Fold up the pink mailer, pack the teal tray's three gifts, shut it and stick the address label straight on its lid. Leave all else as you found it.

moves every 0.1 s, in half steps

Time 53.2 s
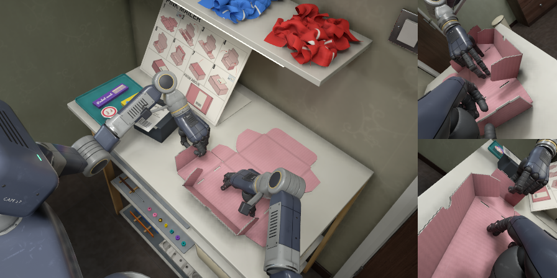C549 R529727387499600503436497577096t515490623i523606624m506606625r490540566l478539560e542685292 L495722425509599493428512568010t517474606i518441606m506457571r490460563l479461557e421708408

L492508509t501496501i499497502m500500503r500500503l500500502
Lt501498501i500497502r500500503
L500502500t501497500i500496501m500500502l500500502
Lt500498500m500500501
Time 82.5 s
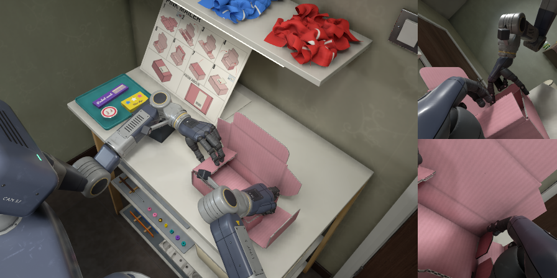C549 R538716373515598511580481558096t516489623i523606624m507607625r490540566l478539560e541687282 L509708406553567448452574546067t515503624i524421625m506420625r490460566l479461560e422717396

Rt502503500 L509506492513500512500t500498500i500512500m500512500
L511508491517500517500t500498500i500512500m500512500
L511510491521500521500i500513500m500512500e503486519
L511514491525500526500t500494501i500501500m501500500e504484523
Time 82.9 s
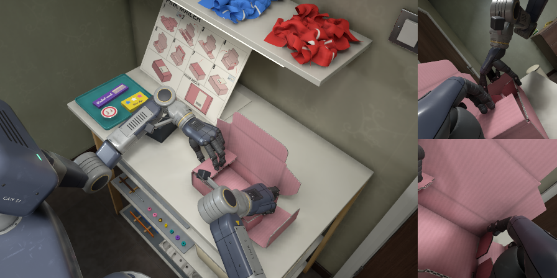C549 R538716373515598511579481558096t516489622i523606624m507607625r490540566l478539560e541687282 L510710405543580459442559556054t515504624i524435626m506434625r490460566l479461560e423715398

Rm499479503 L509518492526500528500t500489501i499500499m500499499r500500498l500500499
Rt501503501 L506518495524500525500r500500497l500500497
L503514497515500514500t500489501i499503499m500503499r500500497
Lr500500497l501500497
